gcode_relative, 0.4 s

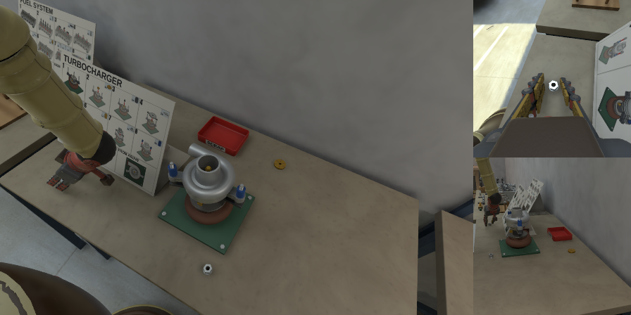R 494 175 31, 13 67 -73, 98 -18 0, 36. Base. Camera 115 -308 672, 63 -4 -78, 5 -99 9

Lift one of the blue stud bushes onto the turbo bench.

G91 G1 X-1.8 Y-15.9 Z54.6 A-3.4 B0.4 C-0.1 S35.9
